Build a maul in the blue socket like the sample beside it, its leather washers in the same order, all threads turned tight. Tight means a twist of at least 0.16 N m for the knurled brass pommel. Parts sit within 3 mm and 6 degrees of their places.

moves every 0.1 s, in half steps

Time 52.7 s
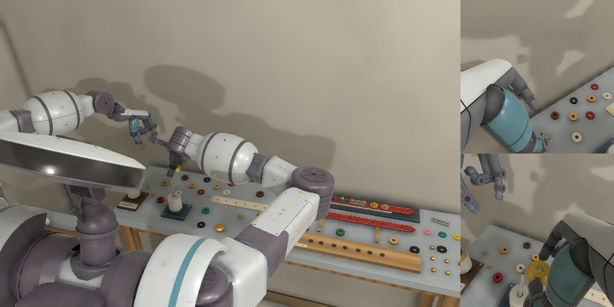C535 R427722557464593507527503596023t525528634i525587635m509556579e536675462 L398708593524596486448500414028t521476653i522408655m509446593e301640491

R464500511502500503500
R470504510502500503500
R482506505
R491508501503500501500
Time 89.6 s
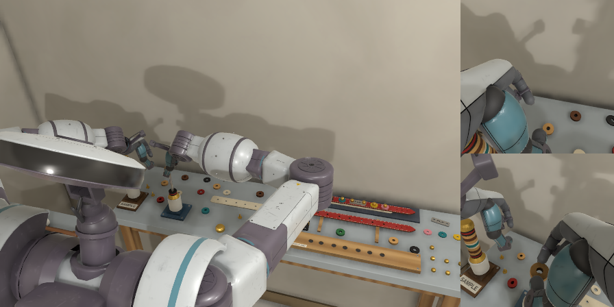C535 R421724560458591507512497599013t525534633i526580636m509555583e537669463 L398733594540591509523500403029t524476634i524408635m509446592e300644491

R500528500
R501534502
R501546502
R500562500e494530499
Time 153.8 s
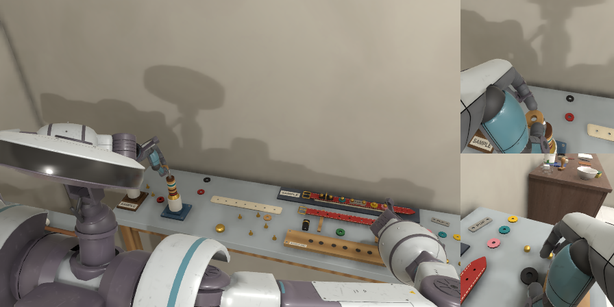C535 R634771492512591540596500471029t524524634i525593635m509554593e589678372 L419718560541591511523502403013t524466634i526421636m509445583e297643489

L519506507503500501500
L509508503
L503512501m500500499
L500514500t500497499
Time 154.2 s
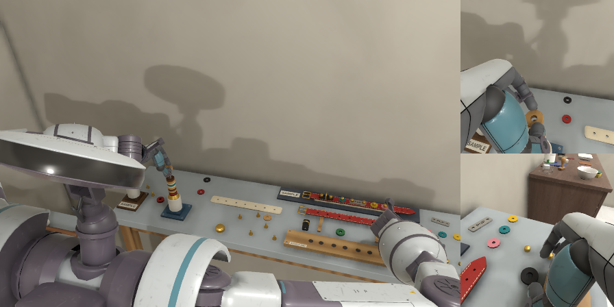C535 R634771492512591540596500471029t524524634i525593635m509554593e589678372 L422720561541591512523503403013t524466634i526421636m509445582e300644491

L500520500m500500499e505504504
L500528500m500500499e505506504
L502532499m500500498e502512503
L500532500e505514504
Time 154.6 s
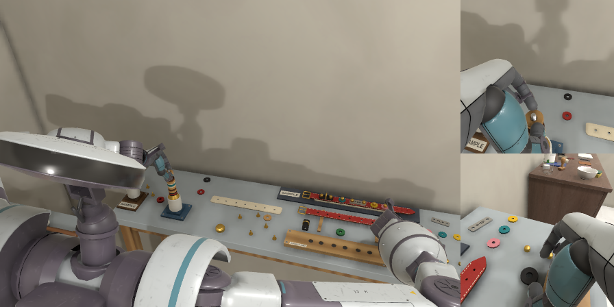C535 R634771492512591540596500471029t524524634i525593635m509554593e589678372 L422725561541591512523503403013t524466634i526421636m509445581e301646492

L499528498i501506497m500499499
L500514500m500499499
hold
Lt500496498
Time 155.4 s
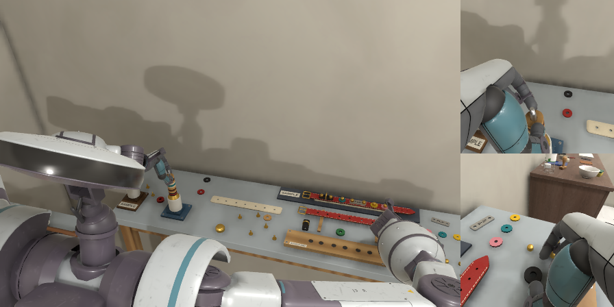C535 R634774494512591540596500471024t524527633i525589635m509554593e588680374 L422729560541591512523503403014t524467634i526421636m509444579e301647492

R505526516t500504500i500495500 L475494495t500501500
R502516506t500504500i500495500 L460492500t500501499i500499499
L447492513t500502500i500499500e459496469
Rt500503500i500496500 L446498537t500505500i499494500m500501505e470494476
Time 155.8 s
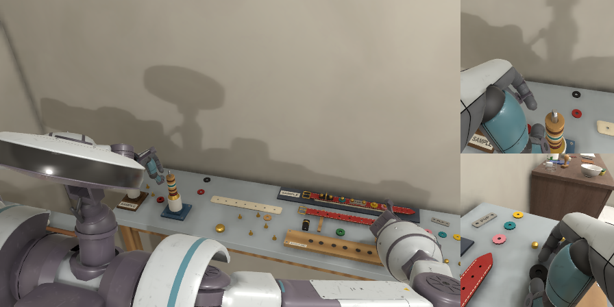C535 R635776495512591540596500471018t524531633i526584635m509555592e587682377 L412728562541591512523503403016t524469634i526419635m509444579e295647487

R500506500501502502500i501496500 L455506567499500498500t500507500i499491500m500502509e489496490
Rt500502500i501496500 L463516586497500499500t500508501i499490500m500502509
Rt500503500i501496500 L464518592497500499500t500504500m500500507
Rt500504500i500496500 L465514589t500501499m500500505
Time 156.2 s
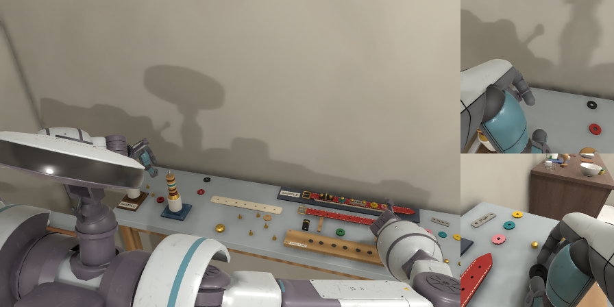C535 R635776495512591539596500471013t524533634i526579635m509554591e587682377 L404731579541591510522501403029t524476634i525408635m509446590e294647487

Rt500500499i499500500 L466512584500500500500e519498514
R498494501t500501499i500498499m499500500 L473510572500500500500m500500502
R498474501502498499500t500504498i501496498m500500496 L479506556
R488450503502494499500t500504499e508472483 L487506532500498500500
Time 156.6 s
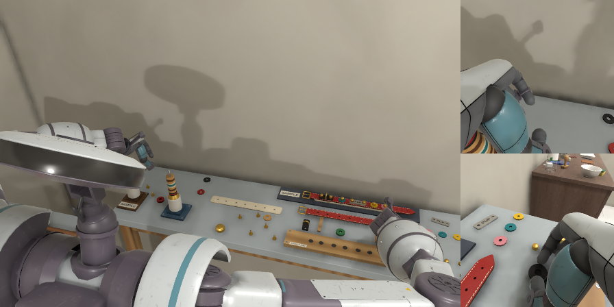C535 R634773496512591540596500472013t524534633i526579635m509554590e588681376 L398733593541591509522500402028t524476633i525408635m509446592e298647490

R469436508502490499500t500502499i500498499m500500496 L494500513
R441442516501486502500t500501499m500500496
R418462524500480500500m500500496
R402474532500478500500t500502499i501496499m500500496
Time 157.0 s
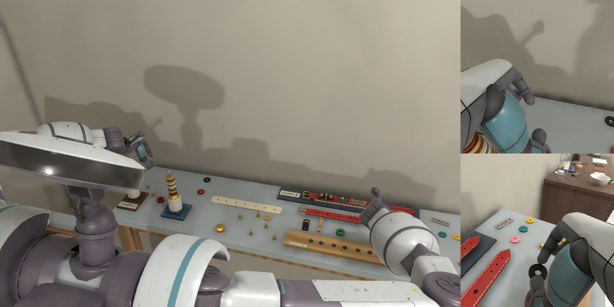C535 R620762500508591542599500483013t524534633i526580635m509554584e589676372 L398732593542590510523500403028t524476633i525408635m509446592e298647490

R398480534500478500500i501496498m500500496e502494506
R398480534498478501500t500503499i501495498
R397478533498476501500m500501497
R397478533501476502500t500504498
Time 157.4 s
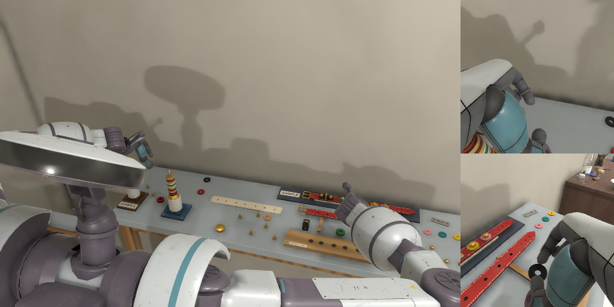C535 R598757506501591542600499500013t524534634i526579635m509555580e589676374 L398733594542590510523500403028t524476633i525408635m509446592e298648490

R399480532501478502500t500503498m500501498e498502516
R399480532501478502500t500504498e498500523
R398478534500478500500t500502498i501496498e497502525
R397480533498476501500i500497499e495506529
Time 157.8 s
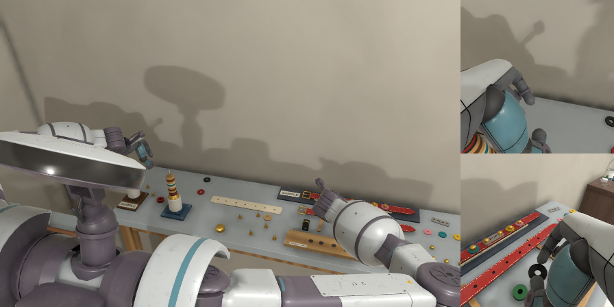C535 R576753513494591542599500516013t525534633i526580635m509556579e588677378 L398733594541590510523500403028t524476633i525408635m509446592e298648490

R397478533498476501500t499500499i500498499m500499502e494506532
R423482524501482502500t499501499i500497499m500499503e495504525
R461492513m500499503
Rt500502500i501496499m500500502
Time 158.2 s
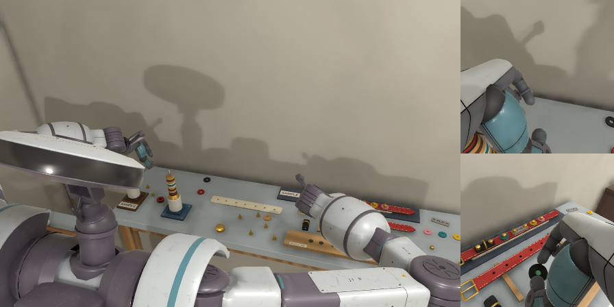C535 R563749517489591541597500526013t524534633i526580635m509555582e587678384 L398733594542590510523500403028t524476633i525408635m509446592e298647490

Rm500500502
L500500500
hold
hold
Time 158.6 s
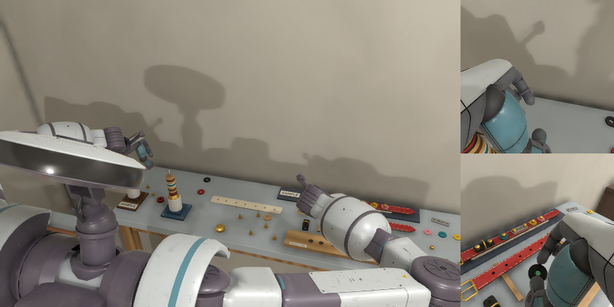C535 R563750517489590541597500526013t524534634i526579636m509555584e587678383 L398733594541590510523500403028t524476633i525408635m509446592e298648490

L498502501
hold
L500500500
hold
hold
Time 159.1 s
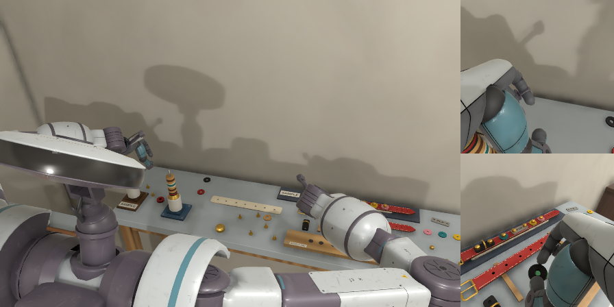C535 R563750517489590541597500526013t524534634i526579636m509555584e587678383 L398733594541590510523500403028t524476633i525408635m509446592e298648490

R457492514500490500500
R416482528500482500500
R394478535499478498500e491508549
R396478534499478498500e489504550
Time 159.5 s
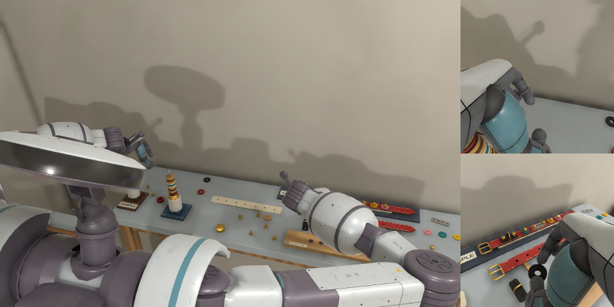C535 R546746522484591539593500537013t524534634i526579636m509555584e586679389 L398733594541590510523500403028t524476633i525408635m509446592e298648490

R396478534500476500500e486506552
R398476534501478502500e484506553
R399480532498478501500e483508554
R400478533500478500500e479508556
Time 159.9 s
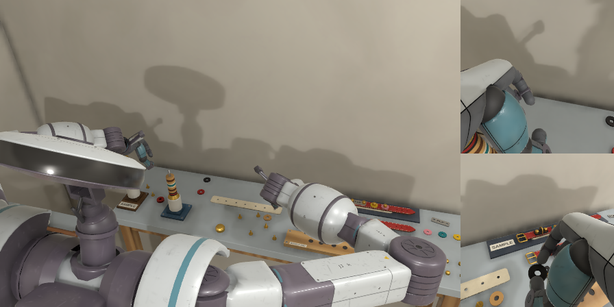C535 R524741528478591536585500552013t524534634i526579636m509555584e582681401 L398733594541590510523500403028t524476633i525408635m509446592e298648490

R398476534500476500500e479504559
R396480534500476500500e477506560
R396478534501478502500e473504562
R398476534501478502500e469502563
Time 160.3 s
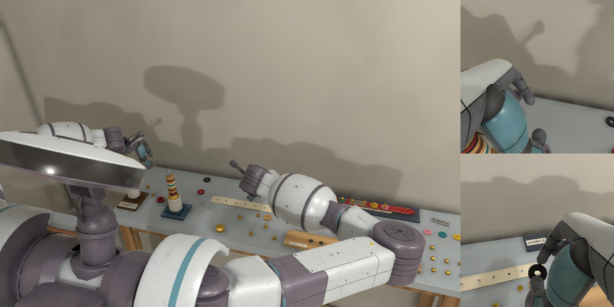C535 R502737535472591532576500565013t524534634i526579636m509555584e577682414 L398733594541590510523500403028t524476633i525408635m509446592e298648490

R399480532500478500500e467502564
R399480532500478500500e465502563
R398478534500478500500e463500564
R398476534501478502500e458498565
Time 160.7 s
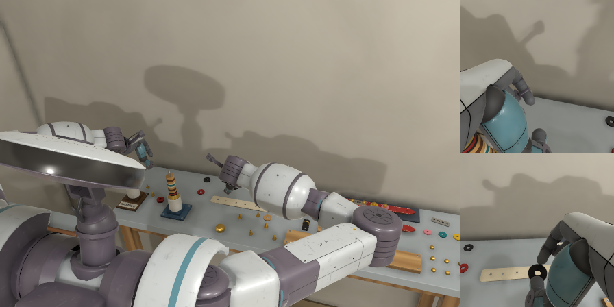C535 R480732542468591527564500577013t524534634i526579636m509555584e569682428 L398733594541590510523500403028t524476633i525408635m509446592e298648490

R397480533501476502500e456498564
R398478534500476500500e453496564
R398476534500478500500e449494564
R397476533501478502500e447492562
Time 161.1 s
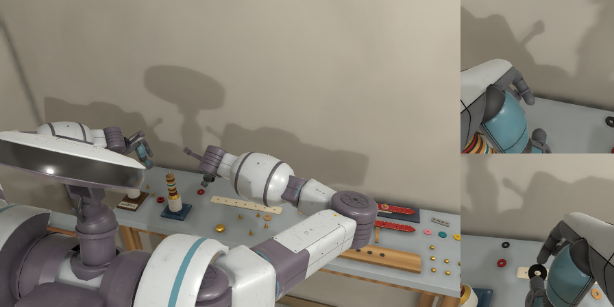C535 R458728548464591521550500586013t524534634i526579636m509555584e559681442 L398733594541590510523500403028t524476633i525408635m509446592e298648490

R397478533501478502500e446492561
R398478534501478502500t500503498e444492560
R402478532500478500500i500497499m500500499e441490557
R408478531500480500500e443490551
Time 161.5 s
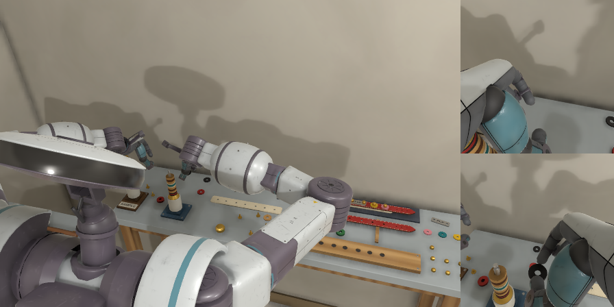C535 R437723555461591514536501593012t524534634i526579636m509555583e546679454 L398733594541590510523500403028t524476633i525408635m509446592e298648490

R425482524501484502500i500496498e451492539
R446490516501488502500t500503498i501495497m500501498e465496527
R472494508t500504498i501494497m500501497
Rt500502499i501496498
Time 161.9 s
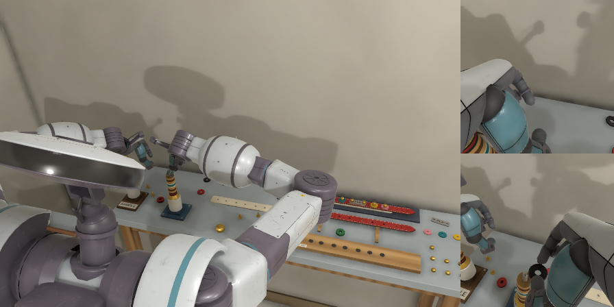C535 R427721557459591511529501596013t524534634i526580636m509556581e538677461 L398733594541590510523500403028t524476633i525408635m509446592e298648490

Rm500499500
Rm500499502
Rm500499503
hold
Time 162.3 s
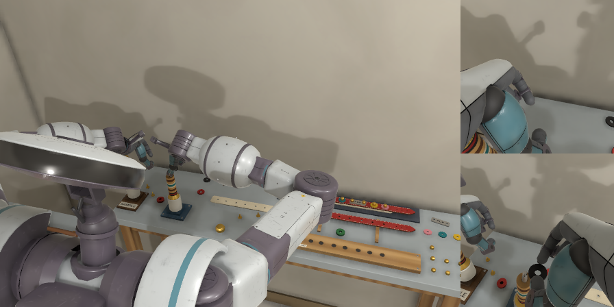C535 R427721557459590512529501596012t524534634i526580636m509554583e538677461 L398733594541590510523500403028t524476633i525408635m509446592e298648490

R495500503502500499500
R483502506503500498500
R475506509
R477508508501500497500
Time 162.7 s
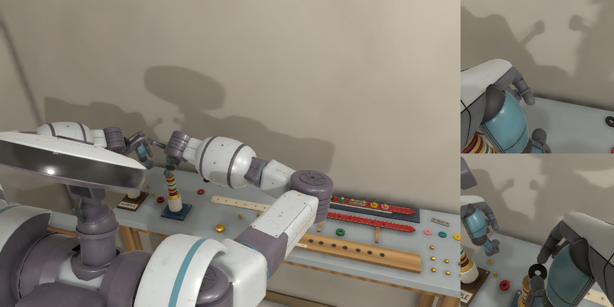C535 R423722559460591513529499596012t524534634i526580635m509554583e536678462 L398733594541590510523500403028t524476633i525408635m509446592e298648490

R483510506501500497500
R491510504502500499500
R497512502
R500514500
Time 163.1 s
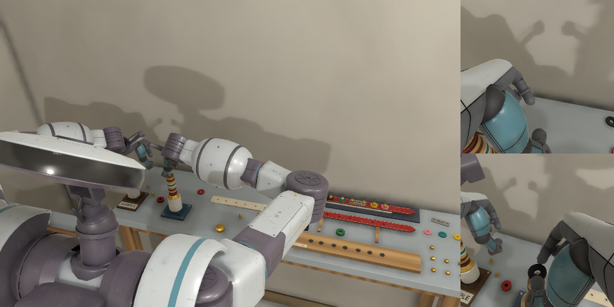C535 R421724560461591514529498596012t524534634i526579635m509554583e533679463 L398733594541590510523500403028t524476633i525408635m509446592e298648490

R500522500e499504498
R501530502
R501528502
R500524500
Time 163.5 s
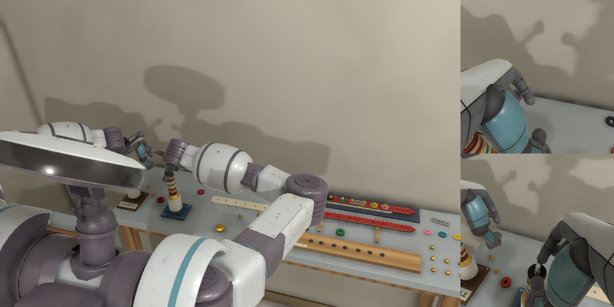C535 R421730559461591514529498596012t524534634i526579635m509554583e533681463 L398733594541590510523500403028t524476633i525408635m509446592e298648490

R500510500
R500504500
hold
hold
hold
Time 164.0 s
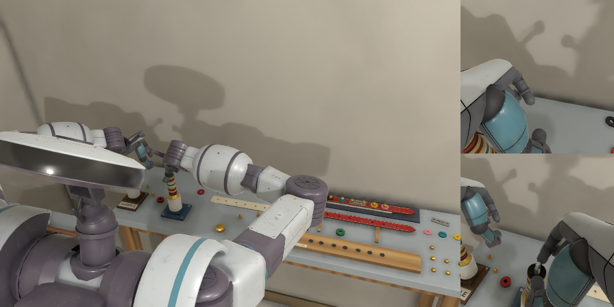C535 R421730559461591514529498596012t524534634i526579635m509554583e533682463 L398733594541590510523500403028t524476633i525408635m509446592e298648490

Rt500501499i500498499
R504500500t499500500i500499500
R520496494t500499500i500501500
R538494492
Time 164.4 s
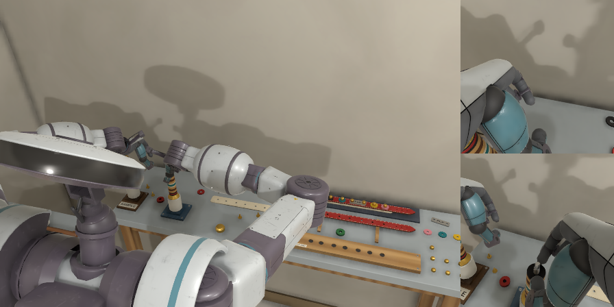C535 R423730559461591514529498596012t524534634i526579635m509554583e534682462 L398733594542590510523500403028t524476633i525408635m509446592e298648490

R554508503500496500500t500498500i500502500e537494476
R559530521500490500500t500496500i499505500m500500504e533498477
R554554546498484501500t500493501i499508500m500500507e516508485
R546570563498480501500t500491501i499510500m500500507e500516496
